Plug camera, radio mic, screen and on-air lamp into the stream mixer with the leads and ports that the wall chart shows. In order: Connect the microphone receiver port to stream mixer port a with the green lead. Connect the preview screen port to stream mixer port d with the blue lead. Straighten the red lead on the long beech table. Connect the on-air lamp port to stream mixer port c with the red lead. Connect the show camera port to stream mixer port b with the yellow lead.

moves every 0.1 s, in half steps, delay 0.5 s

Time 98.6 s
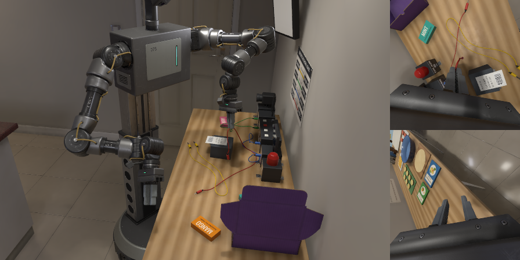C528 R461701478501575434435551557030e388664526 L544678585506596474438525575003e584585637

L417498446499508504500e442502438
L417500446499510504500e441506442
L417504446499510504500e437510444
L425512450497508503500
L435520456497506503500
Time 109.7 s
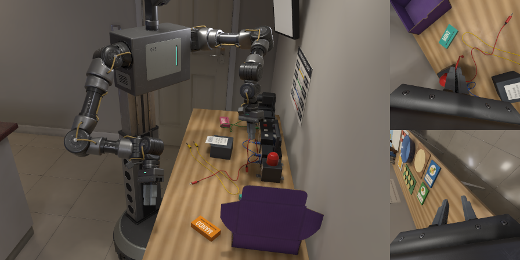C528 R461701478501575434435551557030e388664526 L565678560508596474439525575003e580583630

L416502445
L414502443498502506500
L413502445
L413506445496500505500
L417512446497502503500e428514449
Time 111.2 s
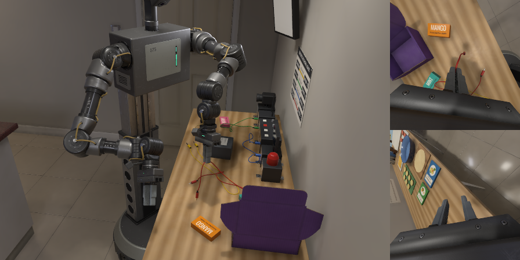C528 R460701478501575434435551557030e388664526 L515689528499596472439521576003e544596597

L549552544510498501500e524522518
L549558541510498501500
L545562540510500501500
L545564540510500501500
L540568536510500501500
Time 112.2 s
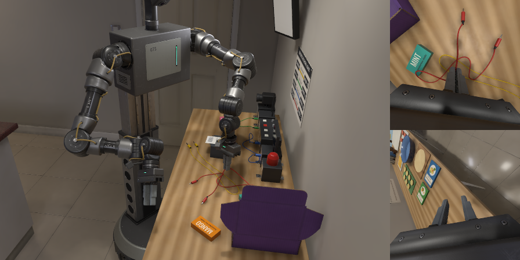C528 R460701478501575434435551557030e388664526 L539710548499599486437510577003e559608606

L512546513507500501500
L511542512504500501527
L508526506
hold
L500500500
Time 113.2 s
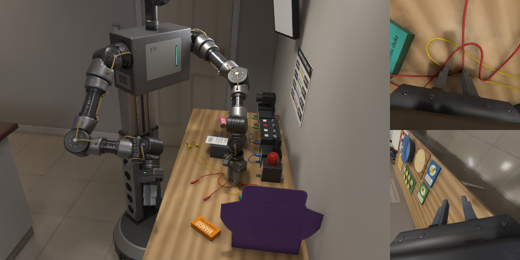C528 R461701478501575434435551557030e388664526 L549734557497600496437501578030e554626608

L417442496492514512500
L390470494489518517500
L373486492488520521500
L370488492488520521500e490508494
L379488495489520519500e483508489
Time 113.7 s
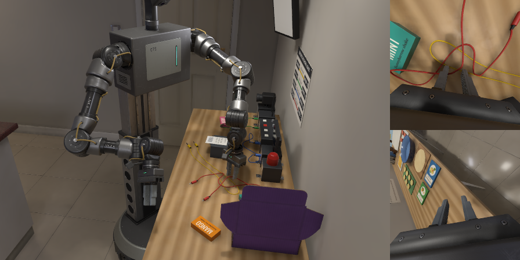C528 R461701478501575434435551557030e388664526 L546724556496600495438501578030e558619608

L389488495490518518500e480508486
L414492496493514515500
L439494498495510512500
L467496498
hold
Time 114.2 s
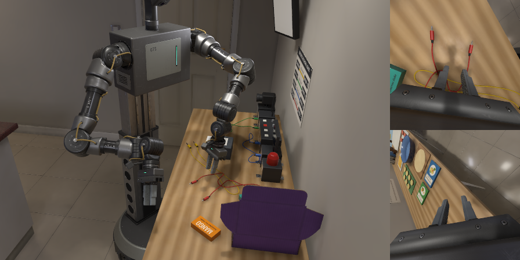C528 R460701478501575434435551557030e388664526 L518717555480597488451501587030e559616608

hold
hold
L502518504500494500500
L502536504501486498500
L504558508503478497500
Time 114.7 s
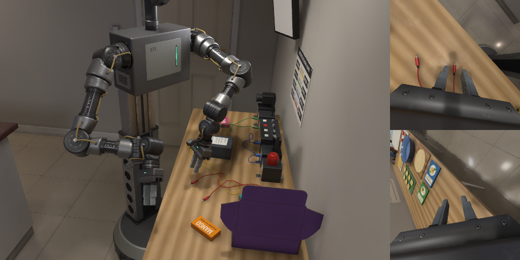C528 R460701478501575434435551557030e388664526 L502716554470594486459500591030e555618606

L505564507503476497500
L504564508501482498500
L502552504501488498500
L500542503
L500534500
L500520500498500499500
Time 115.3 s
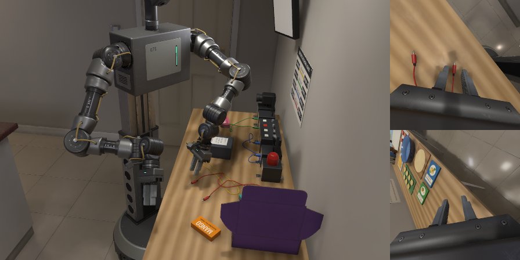C528 R460701478501575434435551557030e388664526 L502722555472595484452500588030e554623607

hold
hold
hold
L500498500500500500470
hold
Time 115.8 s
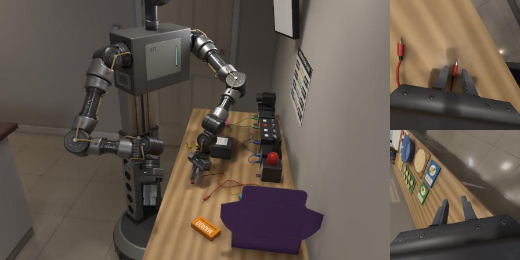C528 R460701478501575434435551557030e388664526 L503735556474595483443499582030e551633608

hold
L500500500
hold
hold
L500488500
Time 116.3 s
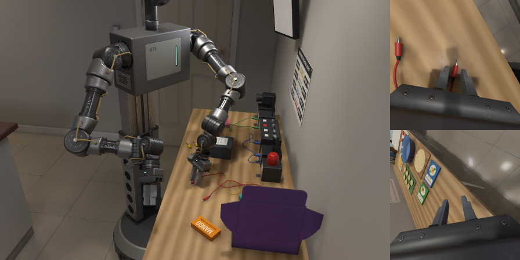C528 R460701478501575434435551557030e388664526 L503736556475595483443500582020e551633609

L500464500e514470496
L509442511e533454504
L527426530498500499500e557442519
R511502509503500500500 L550426553497500500500e577442542
R531508526506500500500 L566436571496500499500
R557516548510498501500 L575448582
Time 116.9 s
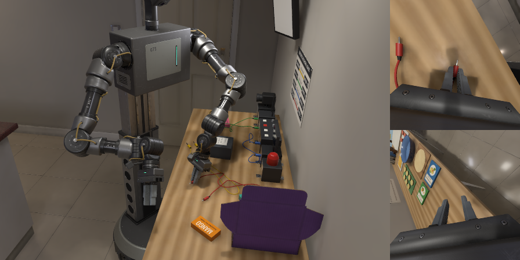C528 R460701478501575434435551557030e388664526 L503734556475595483443500582011e551633609

R577526567514498502500 L580452586496502499500
R592530577518498500500 L581450584496502499500e580454591
R598532583520500498500 L581452584496500499500e572450595
R600534587520500498500 L576452580497500497500
R603534589520500498500 L577454576497500497500
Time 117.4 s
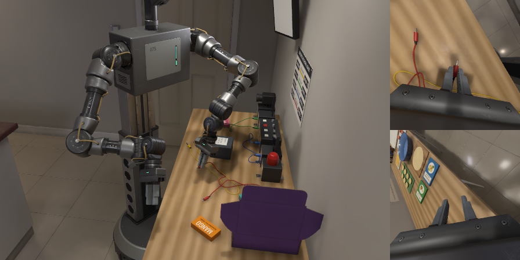C528 R464703481501577436435549558030e390665526 L513718567476595480443503582011e565620615

R600534590520498498500 L566462561
R601532588521498497500 L552472544498500499500
R596532584521500497500 L531484526
R592532580521500497500 L514492512
R580526570515500497500 L503498503500500500500
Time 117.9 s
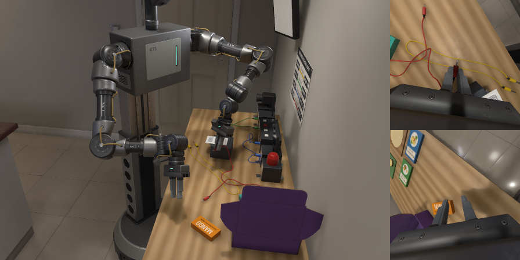C528 R487711500502585448435540564030e410671530 L532706586477594476443507582011e585609638

R560520553513500498500
R537510531 L498500499
R517504514504500498500
R505500504
hold
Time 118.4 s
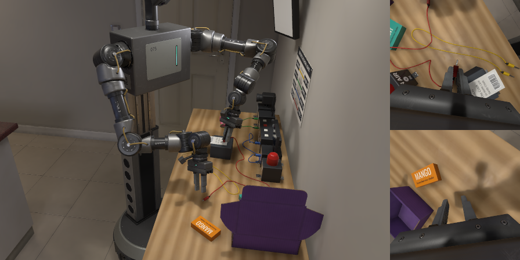C528 R511719520503593464435530570030e434677546 L542701595478594475444508582011e591603652

hold
hold
hold
R496516502507502514500
R493534502515504529500
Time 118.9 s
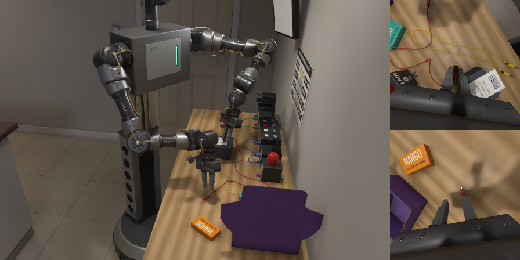C528 R518721526504595468436527571030e442678553 L542701595478594475444508582011e591603653

R493550502522504537500
R495556503520502535500
R493556505515502523500
R496546505505500510500
R496526502
R497510500
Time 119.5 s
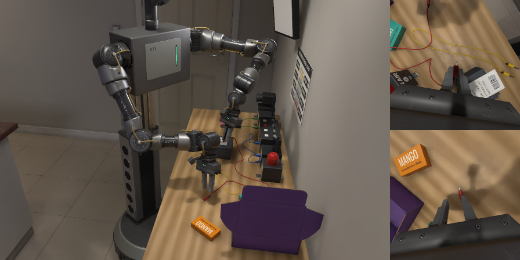C528 R517724526496596472435519573030e446677555 L541701595478594475444508582011e591603653

hold
hold
hold
R500500500500500500470
hold
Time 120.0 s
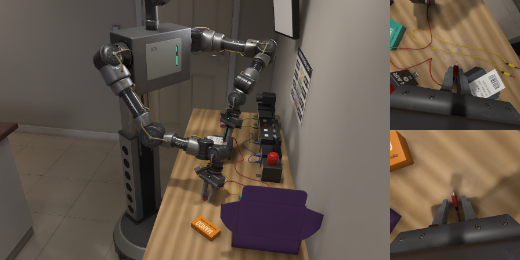C528 R516735527479596482434500575030e456674561 L542701595478594475444508582011e591603653

hold
hold
hold
hold
hold
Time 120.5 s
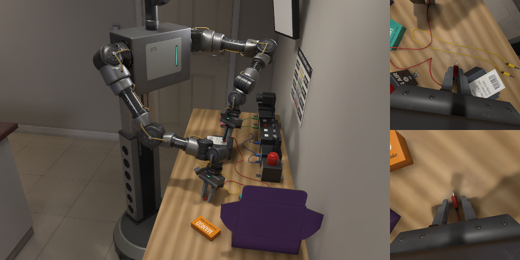C528 R516736527480596482434500575030e456674561 L542701595478594475444508582011e591603653

hold
Re493504496
R500488500 L495496490494496500500
R498468499 L486486473484490500500
R499440492498496499500 L476474451472482502500e502512510
R494414476491488498500 L470462433459474502500
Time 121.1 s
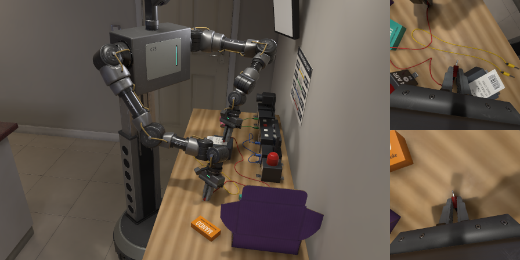C528 R516736527480596482434500575011e456674561 L542701595478594475444508582011e591603653

R488400458484476494500 L477452431450470500500
R482398440477462491500 L495444444449468499500
R478402427474454491500 L521440466450466497500
R474406416474448494500 L546436489453464494500
R471414410476444501500e433492449 L568436510455464491500
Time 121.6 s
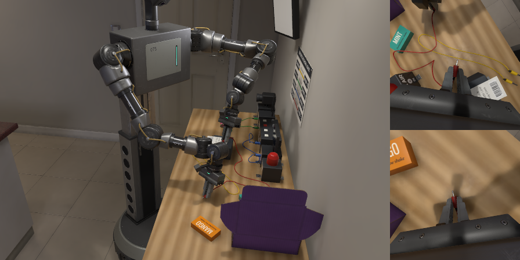C528 R516730526480596481433501574011e454674558 L539698590479591465439516577011e592605653

R466420403476440506500 L585434527458462488500
R463428401477440512500 L597438540465464486500e483558638
R463436401474440515500 L602446552473466485500e481536625
R463440398474438515500 L607452562479470488500e480512617
R465442399477438515500 L604460569485474490500e481490609
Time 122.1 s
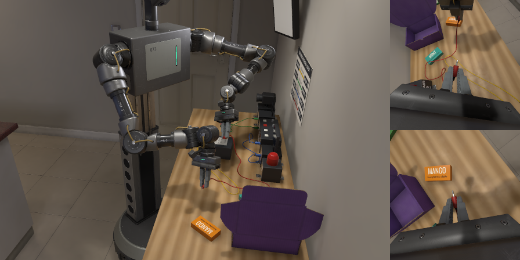C528 R512706512496591460414517548011e440672541 L540685578495570429422542547011e593615667

R463438401481438513500 L598468570491478492500
R462434402486436514500 L594472569495480493500
R461438410494440516500 L579480559497482495500
R462442415503446521500 L561484546498486496500
R467450430507454519500 L538490527498492499500
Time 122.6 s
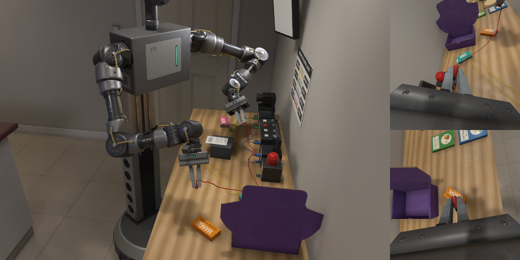C528 R503688488513582445401513496011e426672534 L563671588523548416419557510011e591625697

R477462449507466516500 L518496510498496499500
R485476469505478512500
hold
R497494497
hold
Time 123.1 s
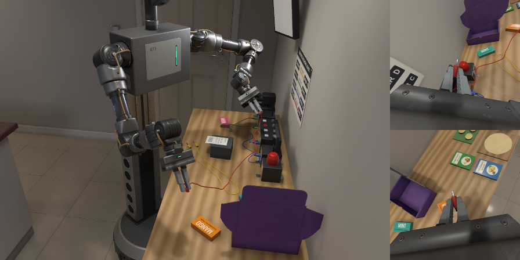C528 R493673465531581450416499446011e439674543 L583665603539543418421561495011e587618717

R502498501
hold
hold
hold
hold
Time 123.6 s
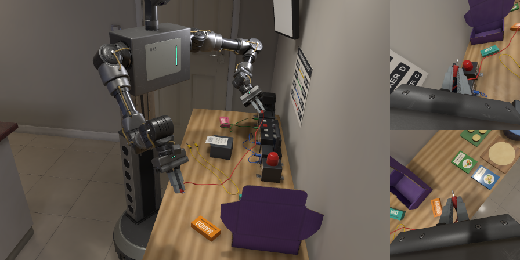C528 R490668458532585459426495433011e447666538 L586665604541542419422562493011e586617718

hold
hold
hold
hold
hold
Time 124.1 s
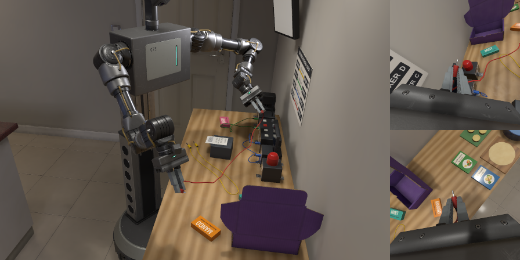C528 R490668458532585459426495433011e447666538 L586665604540542419422562493011e586617718

hold
hold
hold
hold
hold
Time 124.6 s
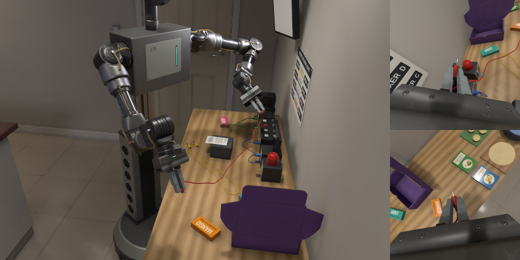C528 R490668458532585459426495433011e447666538 L586665604540542419422562493011e586617718

hold
hold
hold
hold
hold
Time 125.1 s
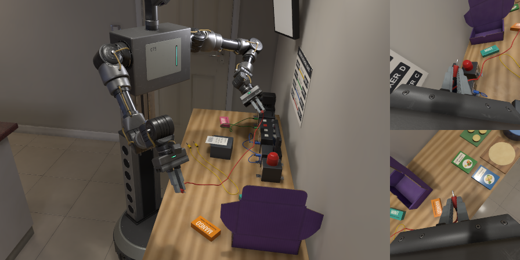C528 R490668458532585459426495433011e447666538 L586665604540542419422562493011e586617718

hold
hold
hold
hold
hold
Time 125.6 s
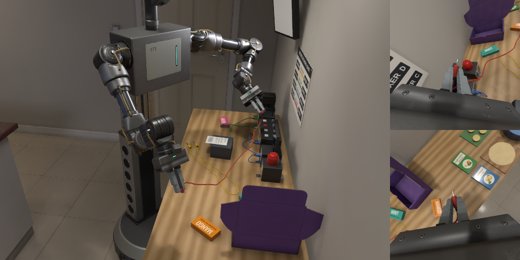C528 R490668458532585459426495433011e447666538 L586665604540542419422562493011e586617718

hold
hold
hold
hold
hold
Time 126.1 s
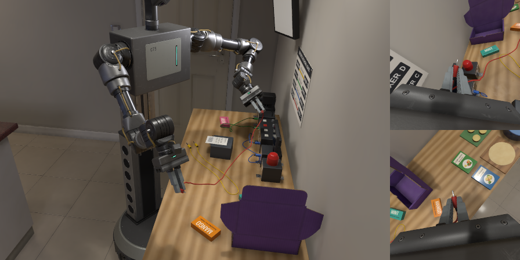C528 R490668458532585459426495433011e447666538 L586665604540542419422562493011e586617718

hold
hold
hold
B500500504
B498500514
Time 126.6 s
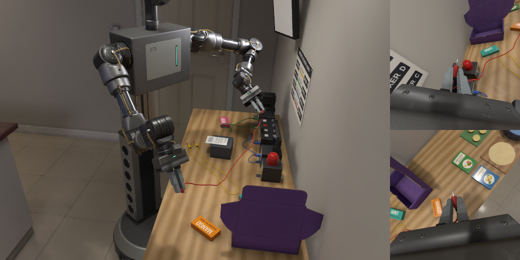C528 R490668458532585459426495433011e447666538 L586665604540542419422562493011e586617718

B496500528
R502498504 L500498506 B495500542
R503496505 B494500553
B493500563
R503498503 L499500504 B492499569
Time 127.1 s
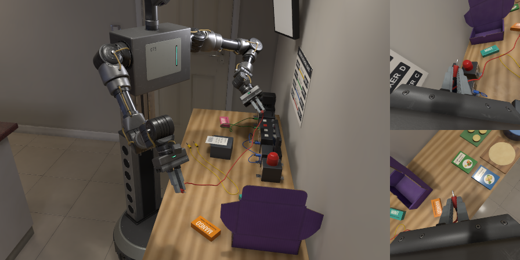C528 R490668458532585459426495432011e447666538 L586665605541542419422562493011e586617719

R502500501500498500500 B491499575
B491499575
B491499572
B492499568
R500500497501500498500 B492500564
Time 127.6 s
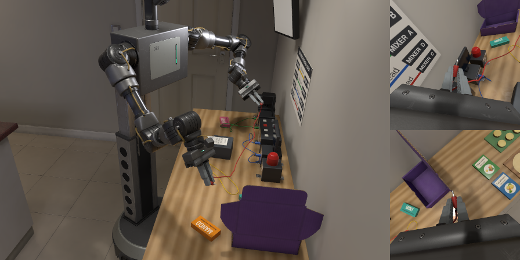C528 R519668470538585465438495421011e463666542 L589664631553542426424562480011e570617743

R498500496 B494500554
B495500542
B497500529
R498502496 L501500496 B498500515
R497502495 L502500494
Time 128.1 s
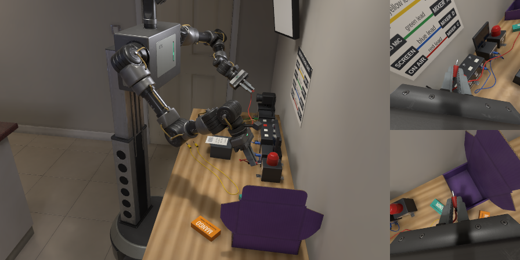C528 R561668501546585477463495407011e488666555 L584665674571542444432562460011e536617777

hold
hold
hold
hold
hold
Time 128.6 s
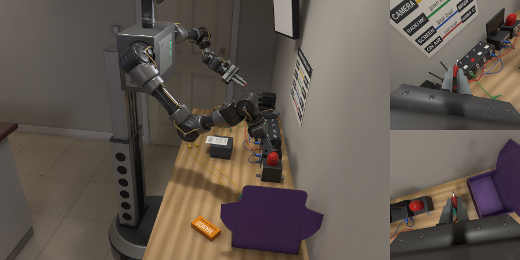C528 R578667521550585484476495403011e499666564 L577665696578542454439562451011e515617791

hold
hold
hold
hold
hold
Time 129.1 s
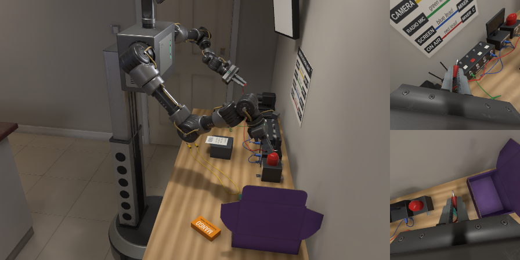C528 R578668520550585484476495403011e499666564 L578665695578542454439562451011e515617791

hold
hold
hold
R498516514 L510514485499494502500
R498534533498498499500 L524530468496486505500
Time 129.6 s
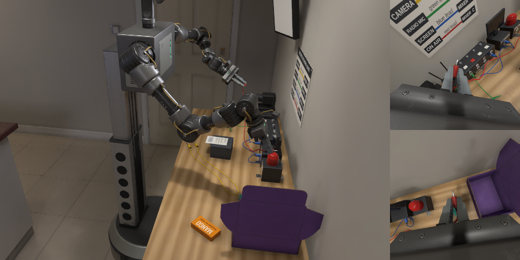C528 R578668520550585484476495403011e499666564 L578665695578542454438562451011e515617791

R499556557498496499500 L540552450495478509500
R499572572501496498500 L550566438494470513500
R497582581503496503500 L548580425489462522500
R496584583503496505500 L539586420488458529500
R495574574505496507500 L525576430487460531500
